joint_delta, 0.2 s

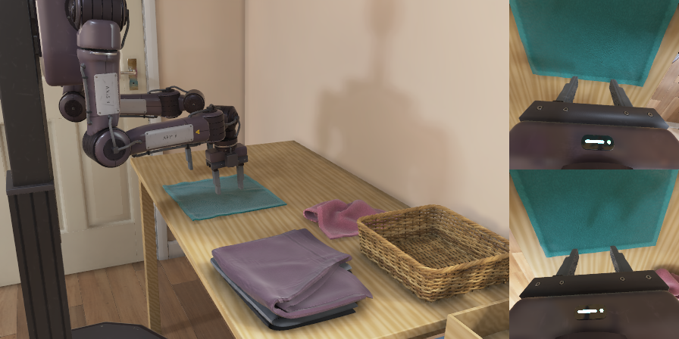R joints -5 2 -13 100 -32 -91 -47, 414 -113 74, 8 0 -100, 100 4 8, 60. L joints -8 5 -19 104 0 -90 -69, 404 125 74, 8 1 -100, -100 -3 -8, 60. Torso joints 853. Base. Camera -92 -1454 623, 38 87 -33, 92 -40 1

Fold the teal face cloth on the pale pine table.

R537487508438502503489500 L531472524443490501482500
